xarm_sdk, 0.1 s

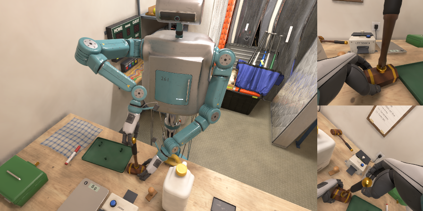R 441 -111 1190, 0 -1 -100, 98 -19 0, 32, tips 15 23 124, 24 70 125, 6 70 125. L 442 -83 933, 2 -67 -74, -100 -3 0, 49, tips 15 -13 124, 21 -77 126, 4 -78 125. Base. Camera 910 142 1829, -74 -20 -64, -27 96 1
right.set_servo_cartesian([441.0, -110.6, 1189.8, -180.0, 0.3, 79.0])
right.set_gripper_position(281)
right.move_thumb(14.8, 23.5, 124.1)
right.move_index(24.2, 70.1, 125.3)
right.move_middle(6.0, 70.2, 125.3)
left.set_servo_cartesian([441.9, -82.9, 932.8, -179.9, -42.2, -88.3])
left.set_gripper_position(435)
left.move_thumb(14.8, -13.4, 124.2)
left.move_index(20.7, -77.4, 125.5)
left.move_middle(4.2, -77.7, 125.3)
base.move(0.0, 0.0, 0.0)

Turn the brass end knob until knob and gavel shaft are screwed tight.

right.set_servo_cartesian([442.4, -111.0, 1189.4, -179.8, -0.2, 106.4])
right.set_gripper_position(283)
right.move_index(24.2, 70.0, 125.2)
right.move_middle(6.0, 70.4, 125.3)
left.set_servo_cartesian([441.4, -82.2, 930.4, -180.0, -42.0, -88.2])
left.set_gripper_position(303)
left.move_thumb(16.4, -49.2, 114.6)
left.move_index(20.2, -54.7, 120.6)
left.move_middle(4.6, -64.0, 122.3)
base.move(-0.2, 0.0, 0.0)
